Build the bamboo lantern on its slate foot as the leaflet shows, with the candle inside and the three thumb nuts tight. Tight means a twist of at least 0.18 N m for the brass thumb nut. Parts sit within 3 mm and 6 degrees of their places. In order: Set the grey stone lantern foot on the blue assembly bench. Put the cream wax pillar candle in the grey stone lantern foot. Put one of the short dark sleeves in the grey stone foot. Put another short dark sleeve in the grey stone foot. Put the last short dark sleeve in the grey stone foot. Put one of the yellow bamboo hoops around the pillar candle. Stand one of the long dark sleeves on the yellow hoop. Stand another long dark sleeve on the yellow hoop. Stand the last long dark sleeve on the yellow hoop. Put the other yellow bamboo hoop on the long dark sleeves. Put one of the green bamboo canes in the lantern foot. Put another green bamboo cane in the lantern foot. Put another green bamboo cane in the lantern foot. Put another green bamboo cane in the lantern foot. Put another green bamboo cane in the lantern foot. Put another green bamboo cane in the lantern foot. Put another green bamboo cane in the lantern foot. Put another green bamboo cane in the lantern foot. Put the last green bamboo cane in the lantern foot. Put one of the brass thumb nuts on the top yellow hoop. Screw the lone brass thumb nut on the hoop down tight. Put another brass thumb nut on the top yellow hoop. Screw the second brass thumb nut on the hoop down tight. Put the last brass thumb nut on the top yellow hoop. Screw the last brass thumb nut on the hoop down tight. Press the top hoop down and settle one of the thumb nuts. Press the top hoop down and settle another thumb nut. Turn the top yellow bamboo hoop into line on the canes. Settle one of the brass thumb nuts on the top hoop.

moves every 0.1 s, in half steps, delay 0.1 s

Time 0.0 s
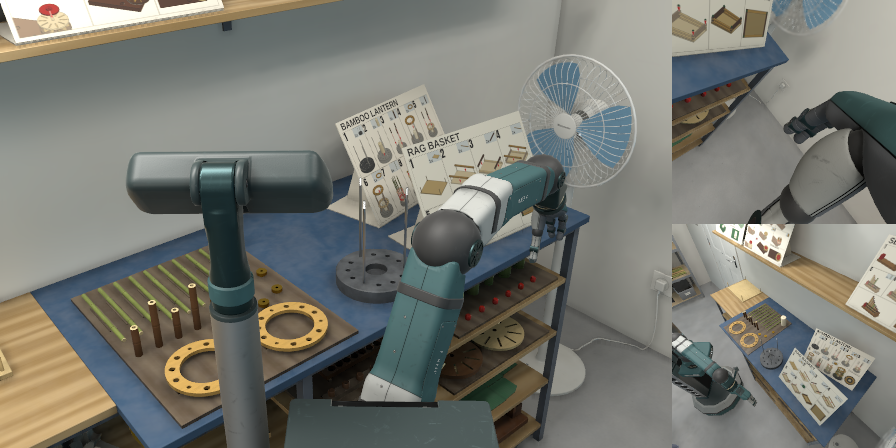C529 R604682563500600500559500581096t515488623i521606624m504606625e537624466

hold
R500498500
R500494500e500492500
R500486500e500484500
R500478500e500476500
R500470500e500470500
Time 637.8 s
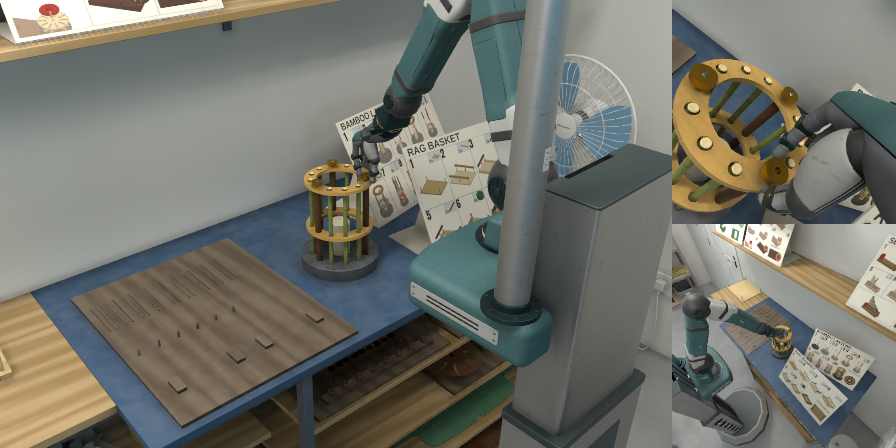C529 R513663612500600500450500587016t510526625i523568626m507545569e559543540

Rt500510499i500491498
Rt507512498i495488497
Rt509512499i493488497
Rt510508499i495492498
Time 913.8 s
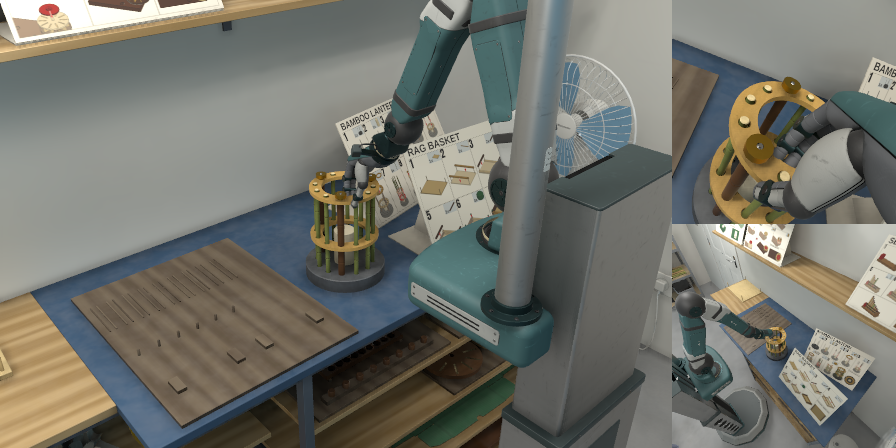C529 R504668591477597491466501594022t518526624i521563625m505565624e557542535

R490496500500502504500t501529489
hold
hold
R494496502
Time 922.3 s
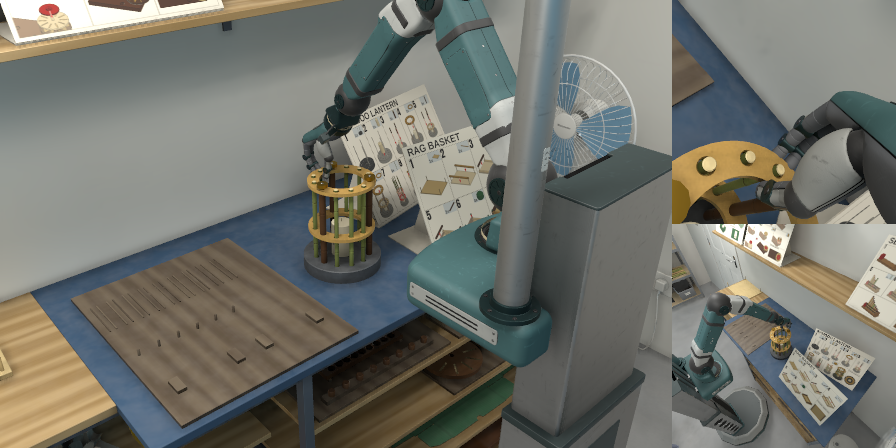C529 R486668626507600507431500572022t516528624i520565625m504566625e544554554

R508500500
hold
R506500498500500500500
hold
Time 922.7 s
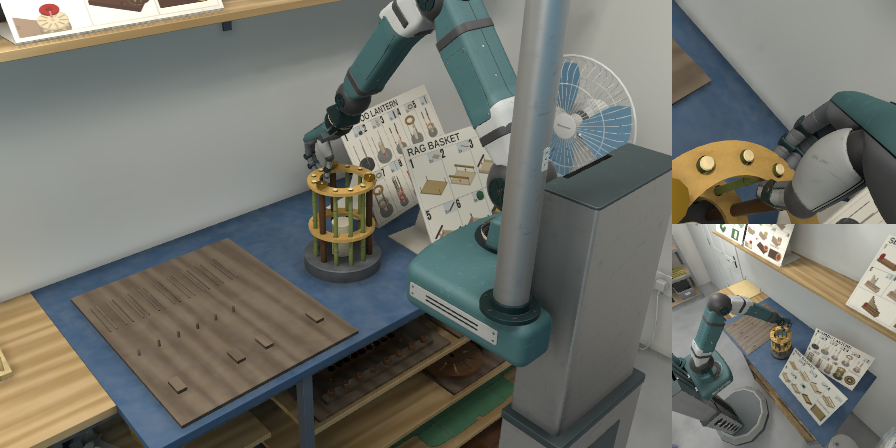C529 R487668627506600506432500573022t516528624i520565625m504566625e544554554

hold
R504500498
R502500500t500520494i500485495m500492498
Rt500507499i500495499m500497500
Rt500499500i500501500m500501500
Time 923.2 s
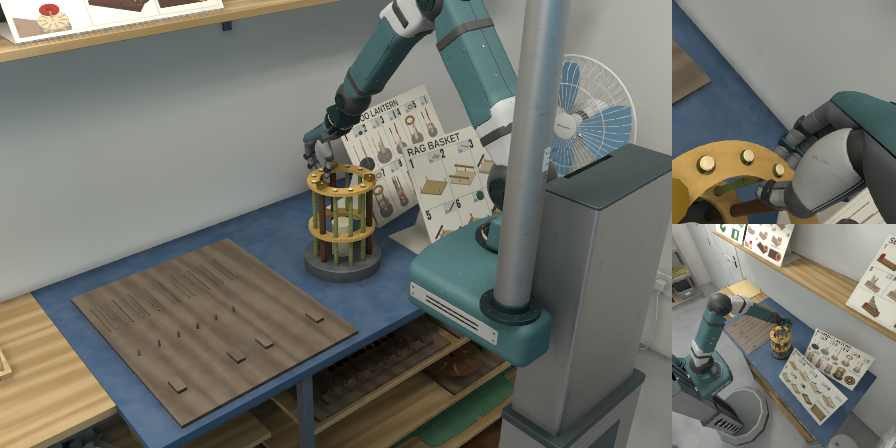C529 R486668627506600506431500573022t516528624i521565625m504566625e544554554

Rt500497500i499503500m500503500
Rt500495500i499505500m500505500
Rt499489500i500510500m500511500
Rt499492500i501510500m500509500
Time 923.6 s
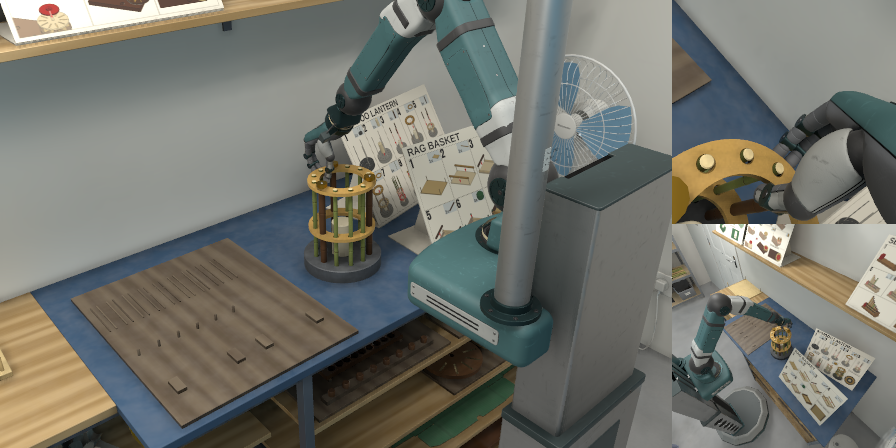C529 R487668627506600506432500573031t516524624i520570626m504570625e544554554

R498498500i501505500m500504500
hold
hold
R502500500t500497500i500503500m500503500
R508494506502498498500
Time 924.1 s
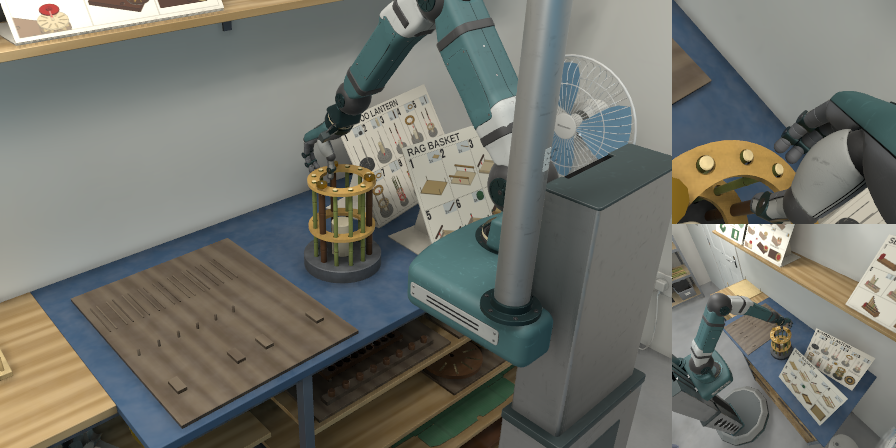C529 R487668627506600506432500573044t515517624i521577626m504576625e544554554

R514486509502498496500t500495500i500504500m500505500
R519484511502498496500t500496500i500503500m500504500
R519486511502498496500t500495500i500504500m500505500
R518490509502498496500
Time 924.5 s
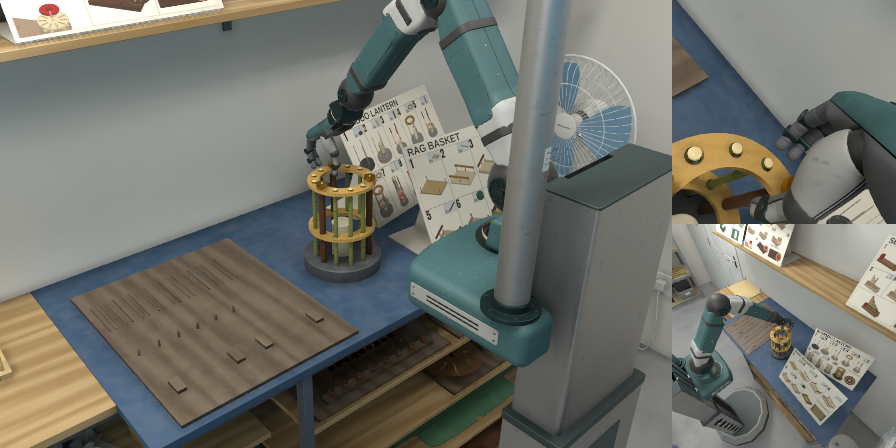C529 R489665629508599507431501572053t515513624i521581626m504581625e546553553

R516492507502498496500
R512494505502498498500
hold
hold
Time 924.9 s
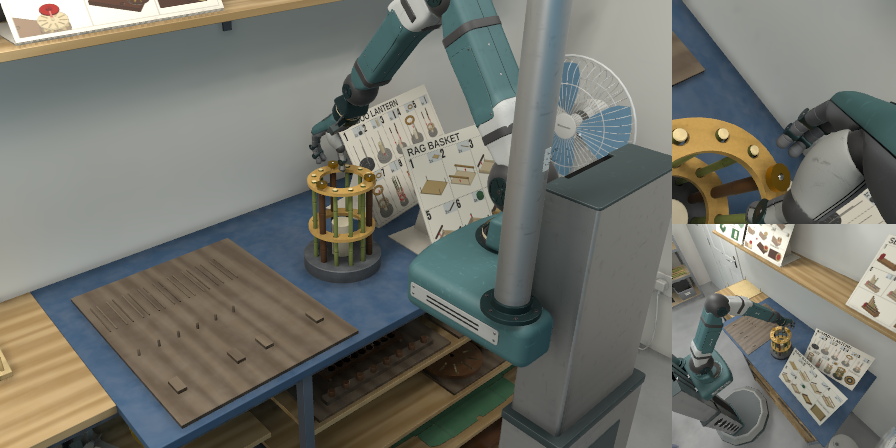C529 R492664630510599509429501571059t515510624i521584626m504584625e547553553

hold
hold
R500502498506484490500t500497500i500504500m500503500
R498504496511466479500
R498504494515458477500t500497500
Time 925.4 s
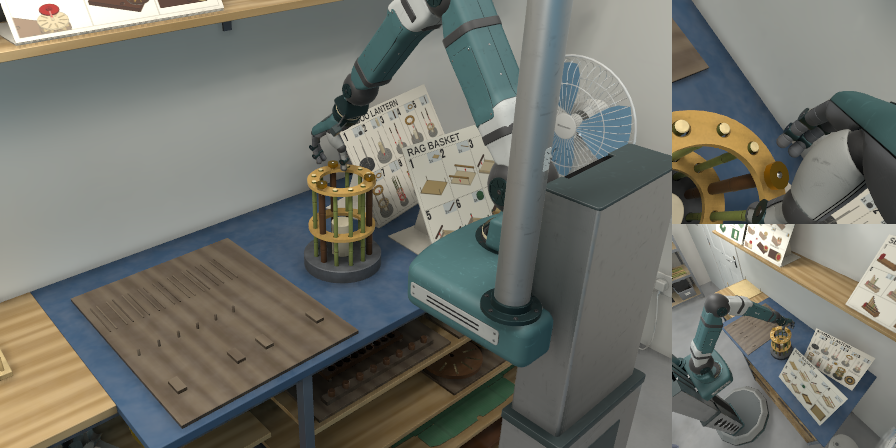C529 R493664630515598513424503565062t515508624i521586626m504586625e547553553

R498504494519458477500
R500506494519460479500
R502506496517464481500
R502504498512478489500
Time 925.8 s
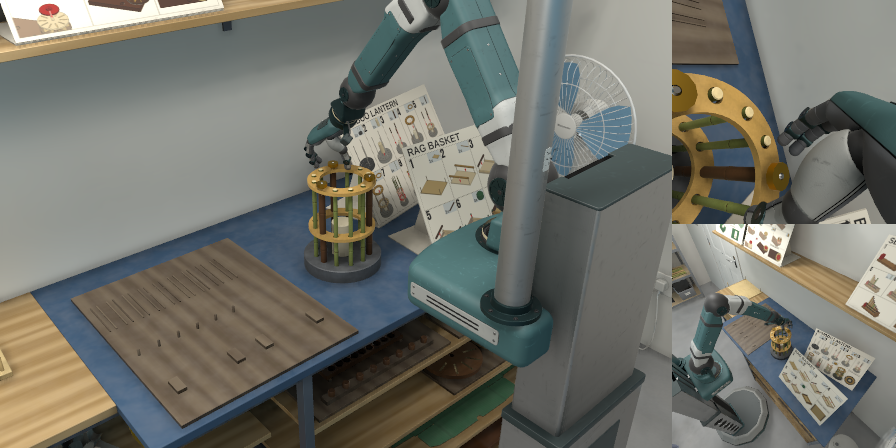C529 R493665630524592531409509541066t515506624i521587626m504587625e546553552

R500502498
hold
R500500500
hold
R500500500500500500500
Rt500505500i500497500m501495500
hold
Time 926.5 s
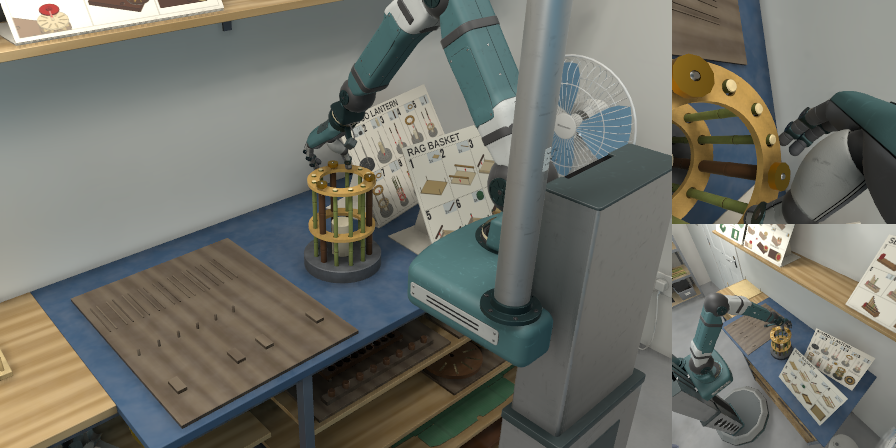C529 R493665630524590536407511535066t515506624i521587626m504587625e546553552

Rt500505500i500497500m500495500
Rt500504500i500497500m500495500
Rt500504500i500496500m500495500
Rt500504500m500495500
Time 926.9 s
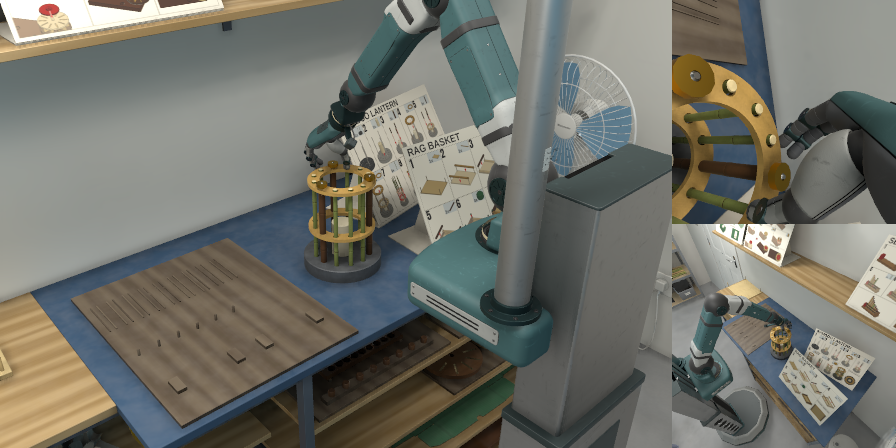C529 R493665630524590536407511535056t515512625i521584626m504582625e546553552

Rt500504500i500501500m500495500
Rt500504500m500495500
Rt500504500m500495500
Rt500504500m500495500
